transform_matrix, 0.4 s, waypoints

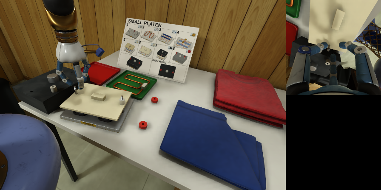R 423 114 125, 1 0 -100, -100 1 -1, 36, tips 0 -26 147, 23 13 147, -23 13 147. Camera 109 -271 416, 74 30 -60, 42 -90 7
matrix: -0.007 -1.000 0.008 0.423 -1.000 0.007 0.005 0.114 -0.005 -0.008 -1.000 0.125; gripper: 0.036; thumb: 0.000 -0.026 0.147; index: 0.023 0.013 0.147; middle: -0.023 0.013 0.147

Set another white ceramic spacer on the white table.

matrix: -0.007 -1.000 0.008 0.466 -1.000 0.007 0.000 -0.045 0.000 -0.008 -1.000 0.115; thumb: 0.000 -0.026 0.146; middle: -0.023 0.013 0.146
